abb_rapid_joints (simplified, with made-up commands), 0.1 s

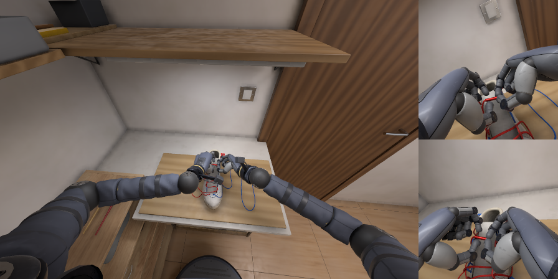R joints 33 36 -62 105 22 -32 94, 523 3 1000, 5 80 -59, 100 -8 -2, 0, tips 17 37 106, 19 52 107, 6 44 66, -10 41 59, -22 40 54. L joints 46 34 -82 113 -11 -62 95, 527 18 1005, 39 -32 -87, -91 3 -42, 5, tips 18 -33 107, 18 -61 108, 6 -43 74, -10 -40 66, -21 -39 60. Torso joints 846. Base. Camera 132 7 1560, 71 6 -70, 8 -100 0
T_ROB_R: MoveAbsJ [32.9,36.4,-61.7,105.2,22.2,-32.2,94.3], v10, fine, tool0;
T_ROB_R: g_MoveTo 0.0;
T_ROB_R: Set_thumb [17.5,36.8,105.9];
T_ROB_R: Set_index [19.1,52.1,107.5];
T_ROB_R: Set_middle [6.4,43.7,66.3];
T_ROB_R: Set_ring [-10.2,41.0,59.4];
T_ROB_R: Set_little [-21.8,40.5,53.6];
T_ROB_L: MoveAbsJ [45.5,34.4,-81.5,113.4,-11.3,-61.7,94.9], v10, fine, tool0;
T_ROB_L: g_MoveTo 4.7;
T_ROB_L: Set_thumb [17.8,-32.6,106.6];
T_ROB_L: Set_index [18.2,-61.3,108.0];
T_ROB_L: Set_middle [6.1,-43.3,74.0];
T_ROB_L: Set_ring [-9.6,-40.3,65.7];
T_ROB_L: Set_little [-21.4,-39.2,59.7];
Set_torso [845.6];
Set_base [0.0,0.0,0.0];

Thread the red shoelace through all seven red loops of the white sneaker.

T_ROB_R: Set_thumb [17.6,38.7,105.0];
T_ROB_R: Set_index [19.3,50.1,106.4];
T_ROB_R: Set_middle [6.3,43.7,66.7];
T_ROB_R: Set_ring [-10.4,41.3,59.3];
T_ROB_R: Set_little [-21.3,40.4,53.9];
T_ROB_L: g_MoveTo 0.0;
T_ROB_L: Set_thumb [17.8,-37.6,106.6];
T_ROB_L: Set_index [19.2,-56.3,108.0];
T_ROB_L: Set_middle [6.0,-43.4,74.3];
T_ROB_L: Set_ring [-9.6,-40.4,65.5];
T_ROB_L: Set_little [-21.2,-39.0,59.1];
